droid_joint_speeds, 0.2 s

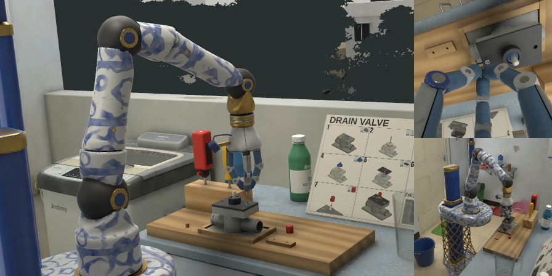R joints -9 8 -17 113 3 59 -64, 440 -40 1048, 2 1 -100, 57 82 2, 5, tips 0 -11 147, 8 5 146, -10 5 147. Torso joints 543. Base. Camera -616 -1197 1491, 62 76 -20, 76 -64 -7

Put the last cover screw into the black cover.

[-0.34, -0.17, 0.21, -0.01, -0.07, 0.15, 0.91, 1.00, 0.000, 0.000, 0.000, 0.000, 0.000, 0.000, 0.000, 0.000, 0.000, 0.000, 0.000, 0.000, 0.00]
